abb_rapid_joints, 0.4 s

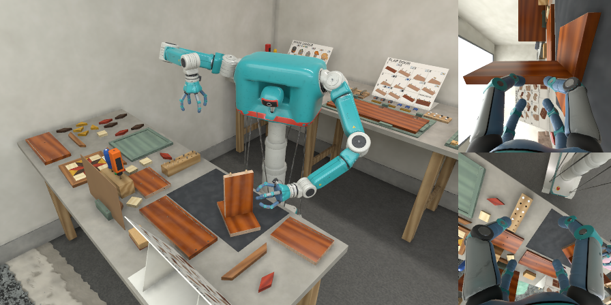R joints 87 81 -66 122 109 -94 4, 364 -295 343, -1 0 -100, 54 84 0, 96, tips 0 -55 123, 55 0 123, 0 55 123, -55 0 123. L joints 38 41 -72 76 59 31 43, 558 140 89, 71 -71 1, -49 -50 -71, 44, tips 0 28 123, 29 0 123, 0 -29 123, -28 0 123. Torso joints 536. Base. Camera 1555 534 967, -75 -40 -52, -47 88 -2
T_ROB_R: MoveAbsJ [86.7,81.3,-65.9,122.4,109.0,-93.5,4.2], vmax, fine, tool0;
T_ROB_R: g_MoveTo 96.3;
T_ROB_R: Set_thumb [0.0,-54.6,122.9];
T_ROB_R: Set_index [55.1,0.0,122.9];
T_ROB_R: Set_middle [0.0,55.1,123.3];
T_ROB_R: Set_ring [-54.9,0.0,122.9];
T_ROB_L: MoveAbsJ [37.8,41.3,-72.0,75.7,59.4,30.7,43.0], vmax, fine, tool0;
T_ROB_L: g_MoveTo 43.6;
T_ROB_L: Set_thumb [0.0,28.3,123.5];
T_ROB_L: Set_index [28.7,0.0,123.1];
T_ROB_L: Set_middle [0.0,-28.8,123.1];
T_ROB_L: Set_ring [-28.4,0.0,123.3];
Set_torso [536.2];
Set_base [0.0,0.0,0.0];

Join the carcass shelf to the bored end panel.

T_ROB_R: g_MoveTo 96.4;
T_ROB_R: Set_thumb [0.0,-54.8,123.0];
T_ROB_R: Set_index [54.8,0.0,123.0];
T_ROB_R: Set_middle [0.0,55.1,123.4];
T_ROB_R: Set_ring [-54.7,0.0,122.9];
T_ROB_L: MoveAbsJ [42.3,32.5,-72.7,65.1,58.6,30.2,45.3], vmax, fine, tool0;
T_ROB_L: g_MoveTo 43.2;
T_ROB_L: Set_middle [0.0,-28.3,123.0];
T_ROB_L: Set_ring [-28.5,0.0,123.2];
Set_base [0.3,0.0,0.0];
